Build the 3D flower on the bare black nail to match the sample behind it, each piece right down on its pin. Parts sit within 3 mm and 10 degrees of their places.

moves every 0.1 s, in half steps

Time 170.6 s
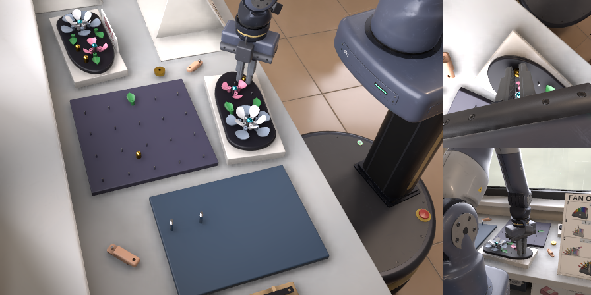C551 R521699456499600500594501467010e547561461

R500500500500500500506
hold
R501500502
hold
R501496502
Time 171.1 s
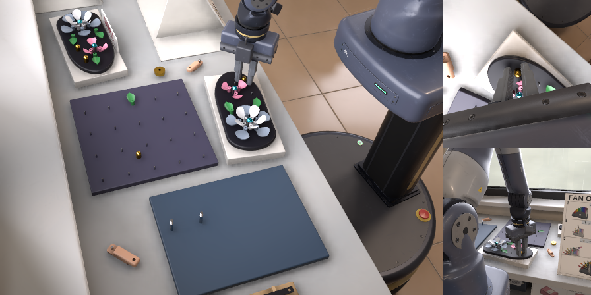C551 R521699456499600500594501467016e546561460

R500490500
R500480500
R500472500500502500500
R494476500500508500500
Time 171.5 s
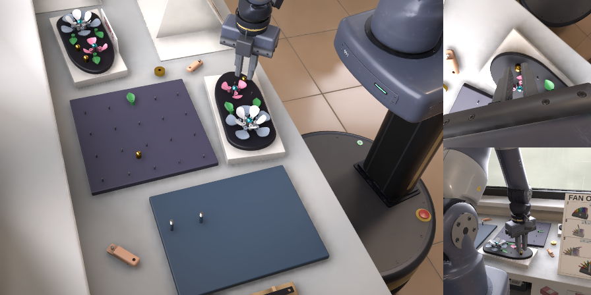C551 R521695456499600500594501466016e550558461

R482486497500518500510
R459494493500542500500
R437498488500566500500
R415500484498588501500
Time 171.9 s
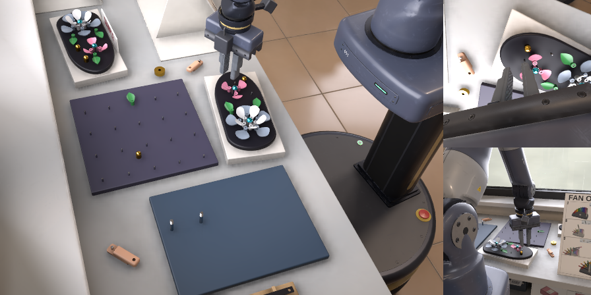C551 R510694454499600500575501433022e548559461

R399502481498602501500
R394502481499608498500
R391500481499610498500
R394500481500612500500
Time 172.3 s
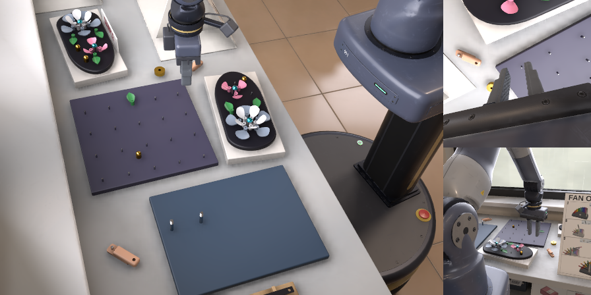C551 R486694449500600500503500400026e539568459

R396500481501610502500
R396500481500606503500
R406500483498596501500
R426500488498578501500
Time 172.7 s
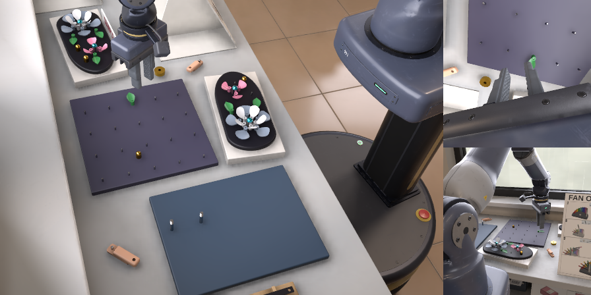C551 R465694445500600500433500426026e530580457

R448502492500556503500
R472506495501530502500
R490512498500512500500
R499510498
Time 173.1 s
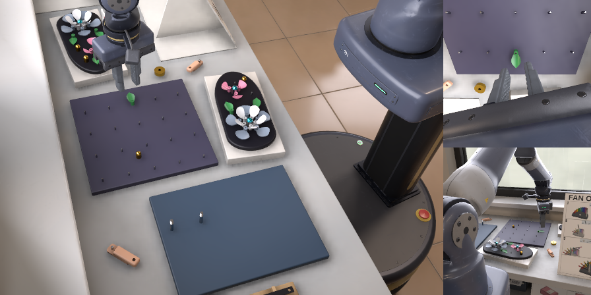C551 R459696444500600500419500441026e526587456

R501508502
hold
hold
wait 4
R503496500
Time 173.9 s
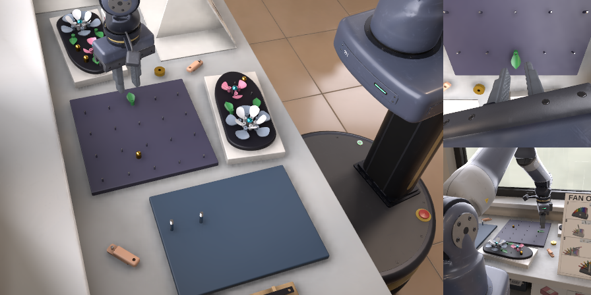C551 R459697444500600500420500441026e525587456

hold
hold
R501500502
hold
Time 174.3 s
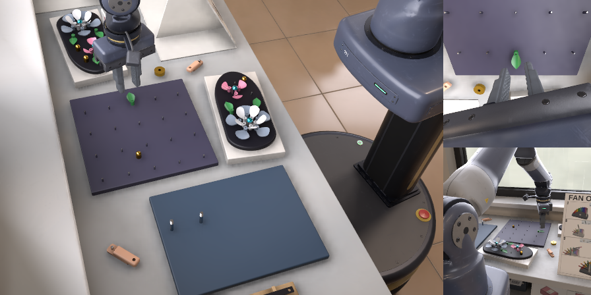C551 R460697444500600500420500441026e526587456

R501502502500502500500
R503504500500504500500
R503514500500504500500
R503522500498504501500
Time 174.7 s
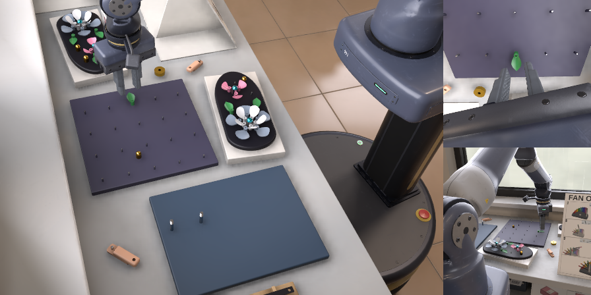C551 R460699444500600500418500443026e525588456

R501528502
R501526502
R501518502
R501508502500500500474
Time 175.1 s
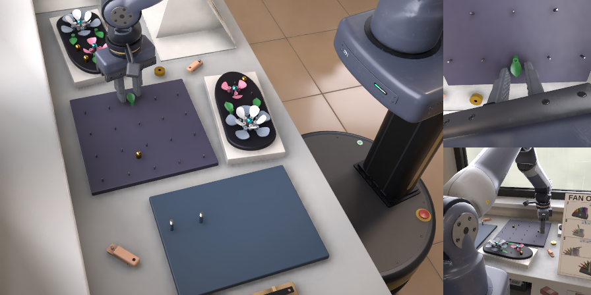C551 R460704444500600499418499443026e523591456

hold
hold
hold
hold
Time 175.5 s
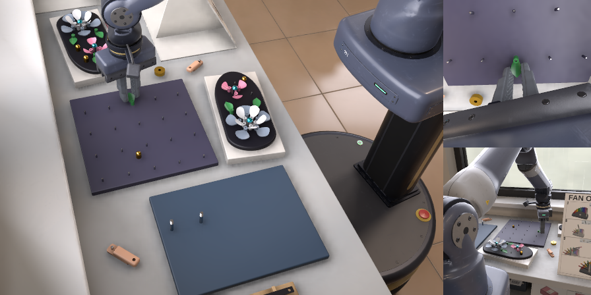C551 R460704444500600500418500443016e523592456

R502492499
R502484499
R503466500
R510450502500502500500
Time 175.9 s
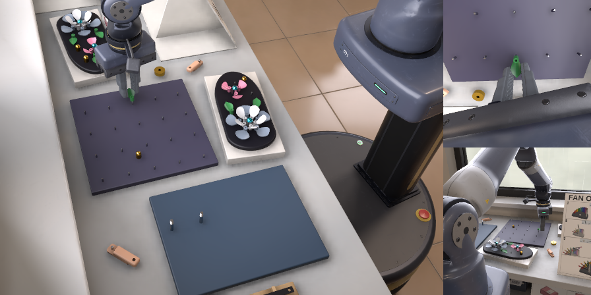C551 R460699444500600500418499443016e524589456

R531450508501504502500
R557464514503506500500
R589478521503510500500
R610490526503514500500
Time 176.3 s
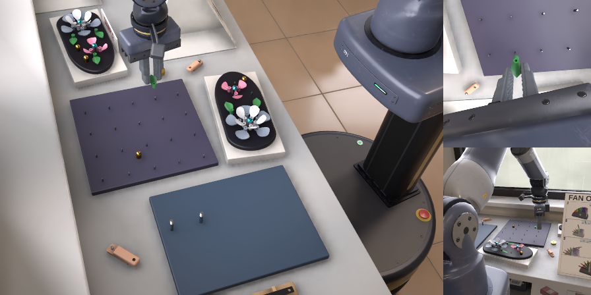C551 R474693447499600501414500449016e532577457

R618496530504514499500
R624498530504514499500
R623498529503514500500
R617498528503514500500
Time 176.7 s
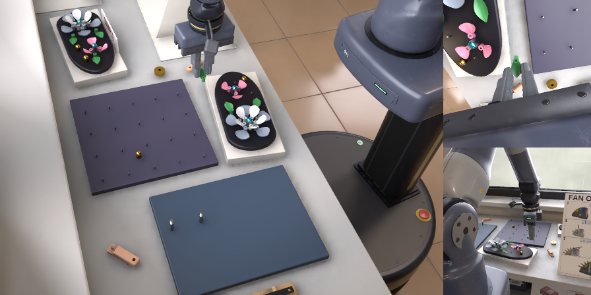C551 R501693454498600504409500458016e543564459

R600498524503512500500
R578498520502510499500
R546500510
R520502504502502499500
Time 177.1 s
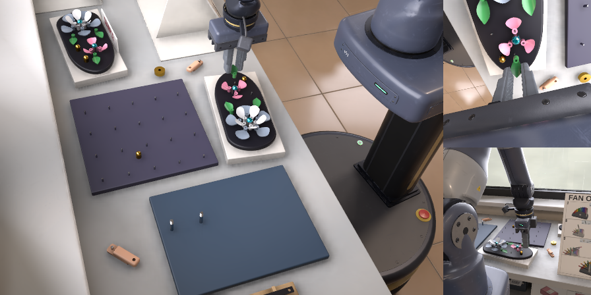C551 R515693457499600505407501464016e550558461

R507502502
hold
hold
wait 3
R498500501
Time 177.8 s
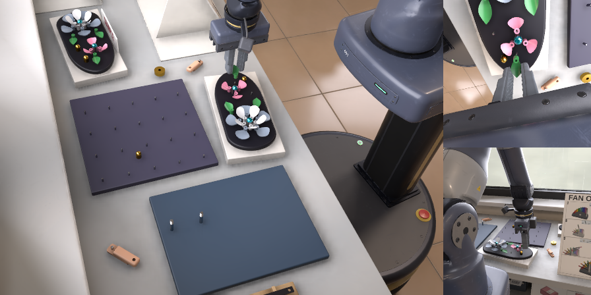C551 R515693457499600506407501464016e550558461

hold
R500500500
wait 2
R501502502499498498500
R501504502
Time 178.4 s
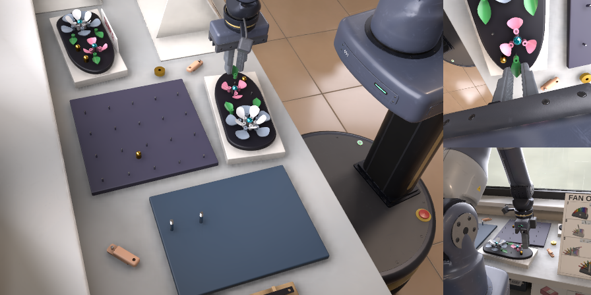C551 R515694457500600505407502463016e549559461

R501510502497498500500
R501514502496496498500
R501514502
R500510500
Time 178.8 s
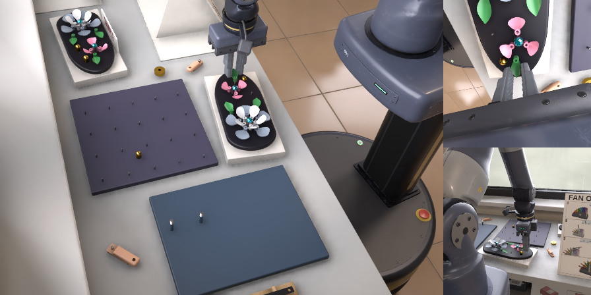C551 R515696458501600503408502461016e547560461

R500508500
R501506502
R501504502
R500502500
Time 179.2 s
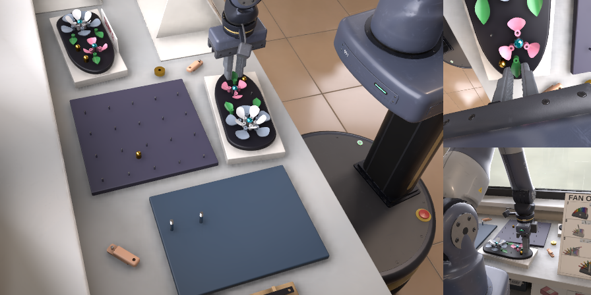C551 R515698458501600503408502461016e546562461

hold
R501500502
R501500502
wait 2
R500500500
R500504500
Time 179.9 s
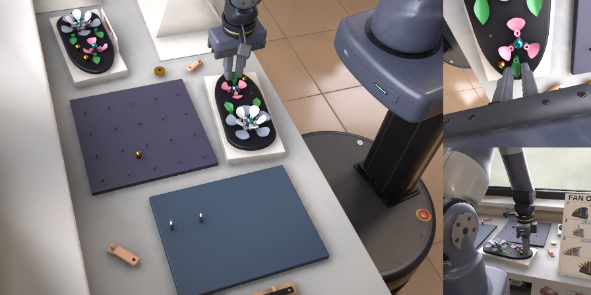C551 R515698457501600503408502461016e545562461

R501504502498502501500
R501504502
hold
R500500500500500500510
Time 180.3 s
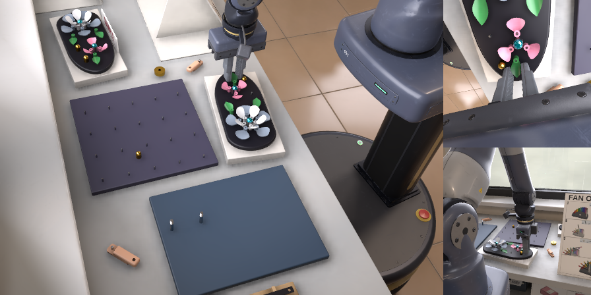C551 R515699458500600503407501462016e545562461

R500500500500500500506
hold
hold
R503498500
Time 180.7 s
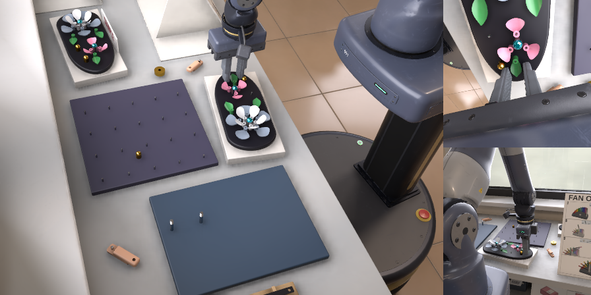C551 R515699457500600503407501462022e545562461

R503494500
R501490502
R501482502
R500474500
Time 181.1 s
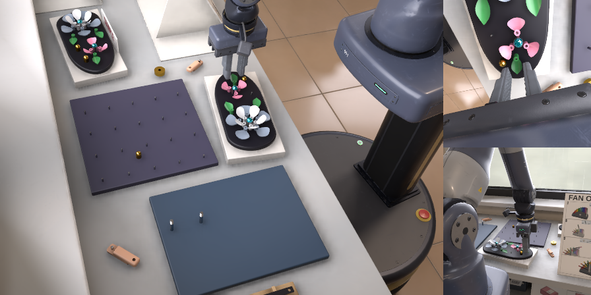C551 R515696457500600503407501462022e546561461

R493478492
R486486483
R469494464
R452498444497498500500
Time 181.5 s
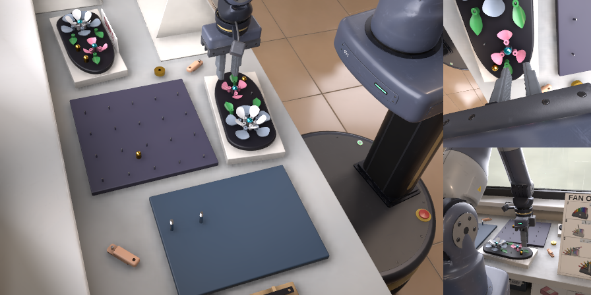C551 R510694451500600502407501462022e548560459

R434500427
R424500415
R420502408
R416502406498500501500
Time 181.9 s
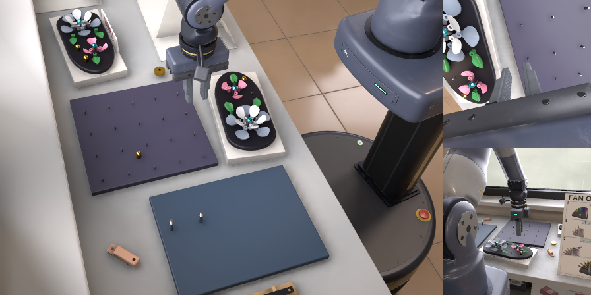C551 R495694435501600502408501461022e542567450

R419500409
R417498407
R424500412497500503500
R432500421
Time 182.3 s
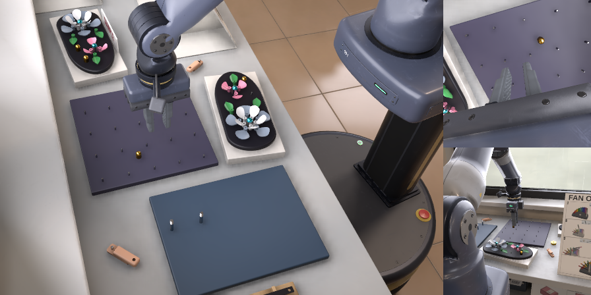C551 R476694412500600501408500461022e535580440

R445500439
R459502456498498501500
R478506477
R492512491
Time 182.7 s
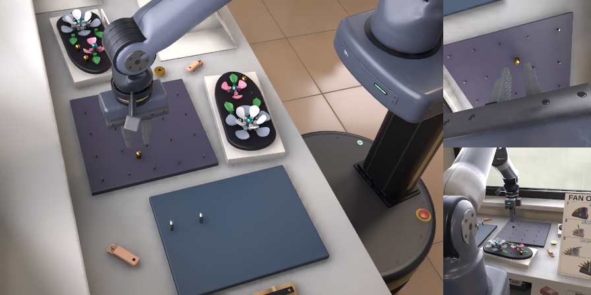C551 R468695404500600500408500461022e531589435

R499512498
R501508502
R501502502
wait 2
R501500502
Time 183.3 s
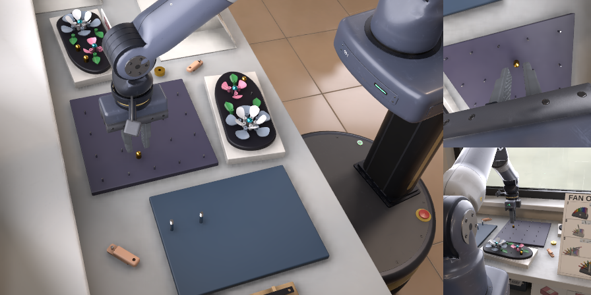C551 R468697404499600500408499461022e531590435

R501506502
R501516502
R501522502
R501526502
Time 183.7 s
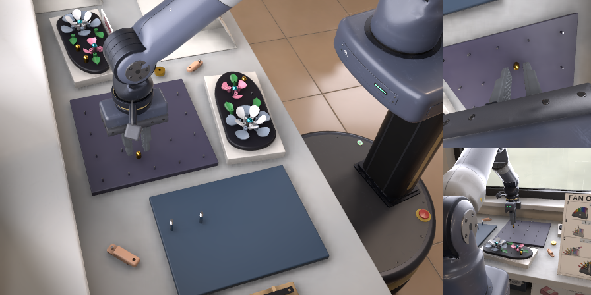C551 R468700404499600500408500461022e530592434

R501526502
R501518502
R501510502499500498478
R501502502
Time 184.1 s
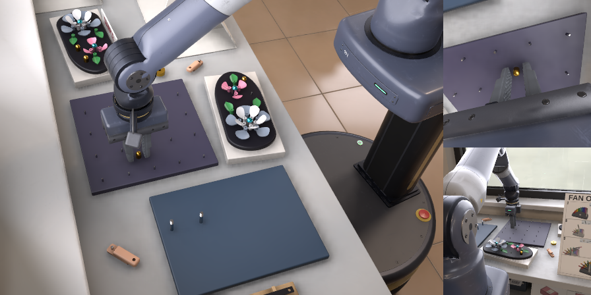C551 R468704404500600500408500461017e529595434

R501498502500500500500
R501498502
R501498502
R501492502
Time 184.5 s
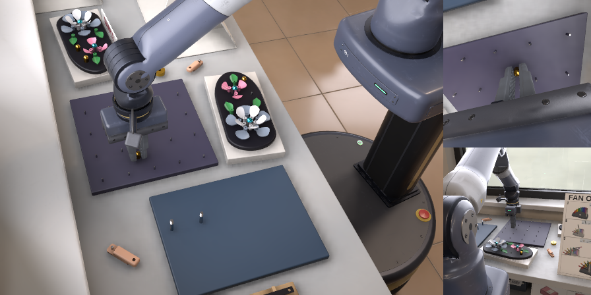C551 R468704404500600500408500461010e529595434

R501482502
R503466503
R505452503
R515446511
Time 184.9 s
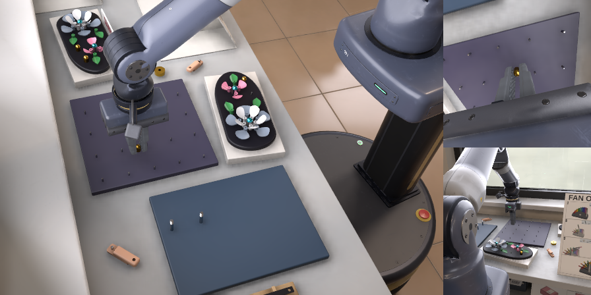C551 R468698404500600500408500461010e531591435

R530456522
R552472539
R571488552
R585494561
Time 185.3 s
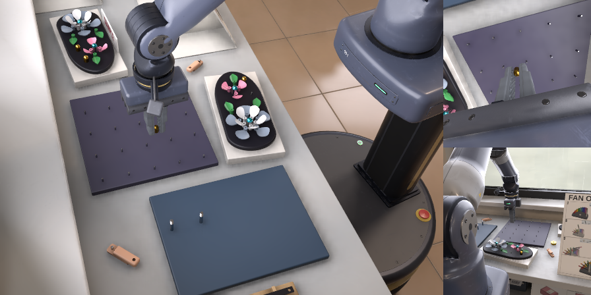C551 R479692412499600500408499461010e537578439

R593496568
R594498569
R597498569
R598496571
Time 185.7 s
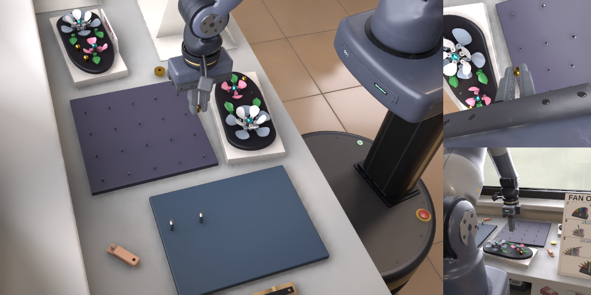C551 R499691426499600500408499461010e545565446

R597496569
R592498566
R582500561
R562500547
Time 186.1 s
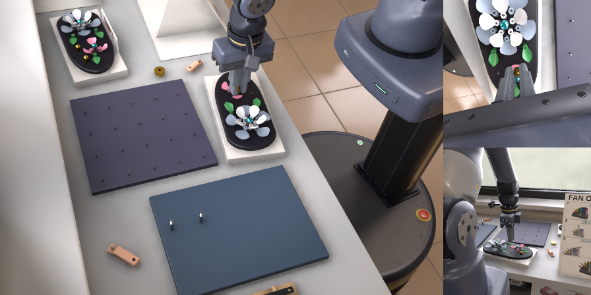C551 R519691441499600500408499461010e553557453

R544500533
R526504517
R511510506
R503510503
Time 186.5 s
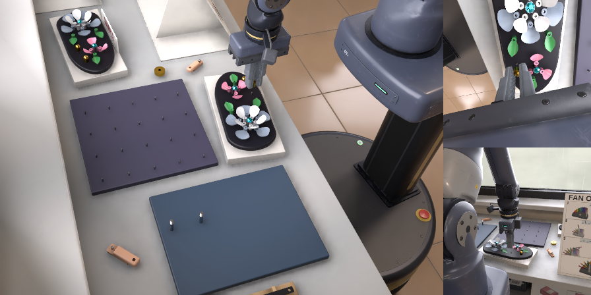C551 R525693445500600500408500461010e554556455

R501508502
hold
hold
hold
R500502500
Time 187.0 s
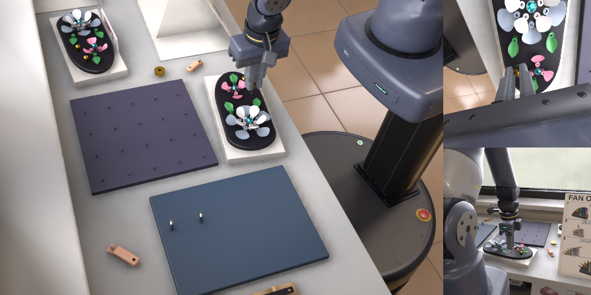C551 R525694445500600500408500461010e553557455

R500504500
R500510500
R500514500
R500512500
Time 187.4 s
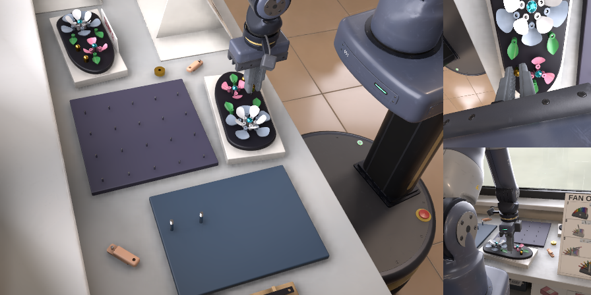C551 R525696445500600500408500461010e552558454

R503510500
R501508502
R501508502
hold
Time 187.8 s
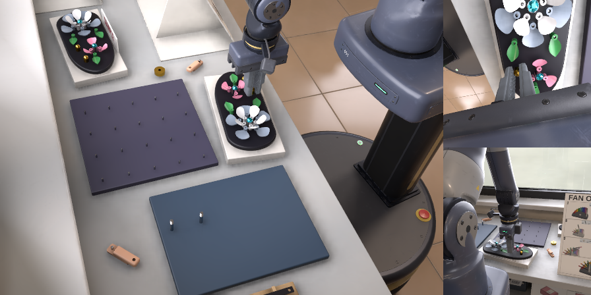C551 R525698445500600500408500461010e550560453

R500502500
hold
hold
R500502500
R500504500
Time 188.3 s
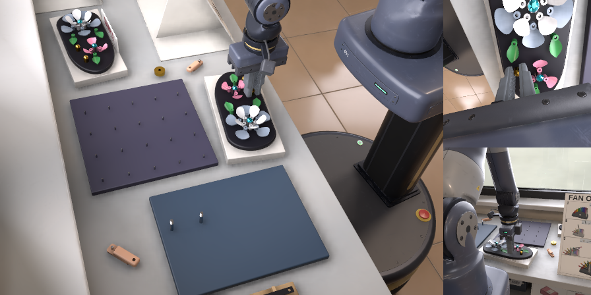C551 R525699445500600500408500461010e549560453

R500506500
hold
R500502500
R500500500500500500510
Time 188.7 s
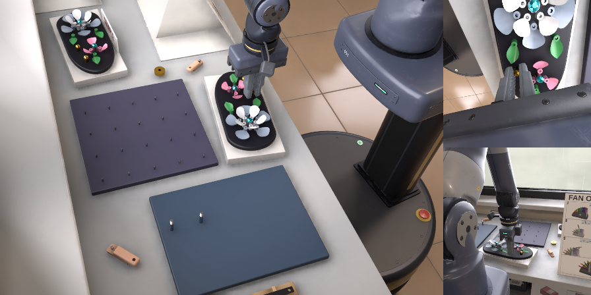C551 R525699445500600500408500461010e549561453

R500500500500500500506
hold
hold
R501498502
R501494502
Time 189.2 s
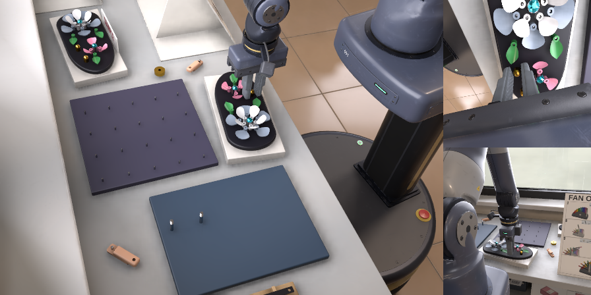C551 R525699445500600500408500461016e549561453

R501488502
R501470502
R504450502500496500500
R517426504500480500500
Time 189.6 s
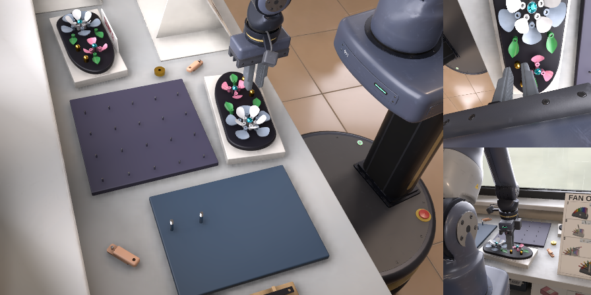C551 R525693445500600500408500460016e554556455

R530408511500462500500
R544404515500446500500
R551408516500436500500
R554428517500432497500
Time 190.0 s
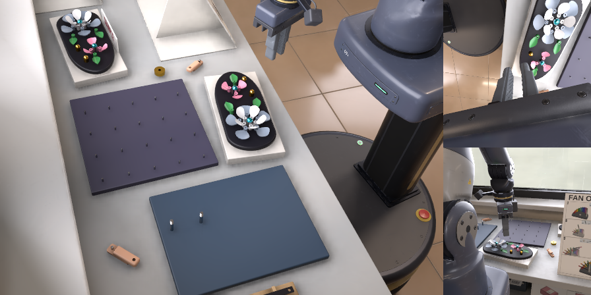C551 R535671448499600500435499424016e577544462

R551448516500434497500
R537474513500452500500
R522490507500472500500
R508496503
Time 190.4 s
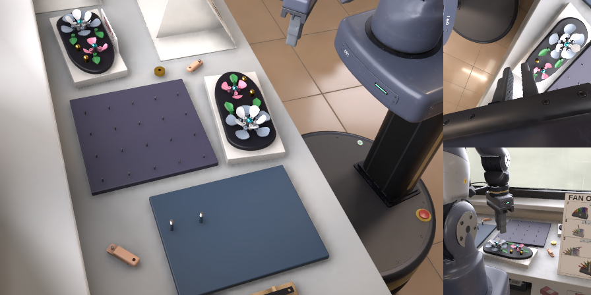C551 R542666450499600500461500408016e591541466

hold
hold
hold
R500500500500498500500
hold
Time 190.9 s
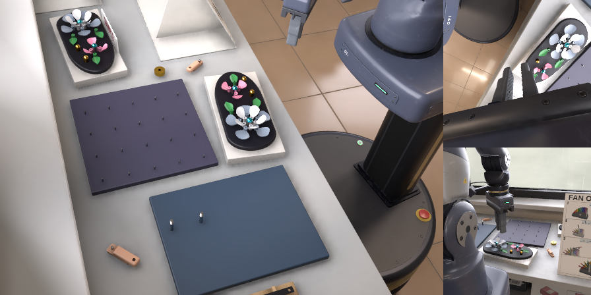C551 R542666450500600500461500408016e591540466

hold
hold
hold
hold
